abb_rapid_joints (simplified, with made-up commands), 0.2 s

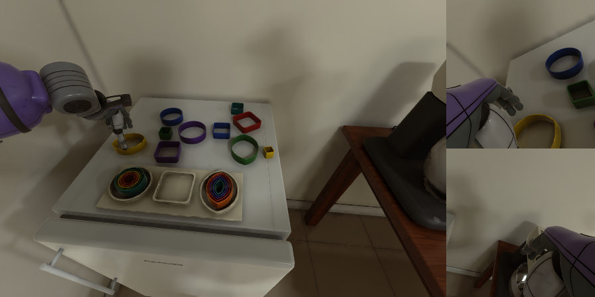R joints 149 45 -60 96 -94 115 -131, 468 -201 426, 0 0 -100, 100 0 0, 96, tips 15 -12 123, 21 106 124, 4 106 125, -13 107 122. L joints 103 98 -81 122 51 -69 76, 425 471 49, 0 0 -100, -74 -67 0, 79, tips 15 0 124, 23 -94 125, 6 -94 125, -10 -40 66. Torso joints 369. Base. Head 26 45. Camera 178 36 401, 64 31 -70, 44 -90 0
T_ROB_R: MoveAbsJ [149.2,44.8,-59.5,96.1,-93.9,114.8,-131.1], v10, fine, tool0;
T_ROB_R: g_MoveTo 96.0;
T_ROB_R: Set_thumb [14.9,-12.0,123.1];
T_ROB_R: Set_index [21.1,105.6,124.2];
T_ROB_R: Set_middle [3.9,106.3,125.3];
T_ROB_R: Set_ring [-12.5,106.7,121.6];
T_ROB_L: MoveAbsJ [102.6,97.6,-80.9,122.0,51.0,-68.8,76.5], v10, fine, tool0;
T_ROB_L: g_MoveTo 79.4;
T_ROB_L: Set_thumb [15.1,0.3,124.3];
T_ROB_L: Set_index [23.3,-94.3,125.1];
T_ROB_L: Set_middle [6.2,-94.0,125.3];
T_ROB_L: Set_ring [-9.8,-40.1,65.8];
Set_torso [369.2];
Set_base [0.0,0.0,0.0];
Set_head [25.8,44.8];

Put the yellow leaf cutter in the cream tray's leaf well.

T_ROB_L: MoveAbsJ [102.5,97.5,-81.0,122.0,50.6,-68.9,76.6], v10, fine, tool0;
T_ROB_L: g_MoveTo 79.5;
T_ROB_L: Set_thumb [15.3,0.9,124.3];
T_ROB_L: Set_index [23.3,-94.2,125.1];
T_ROB_L: Set_middle [6.2,-93.5,125.2];
T_ROB_L: Set_ring [-9.8,-40.3,65.4];
Set_base [0.0,0.2,0.0];
Set_head [26.0,44.8];
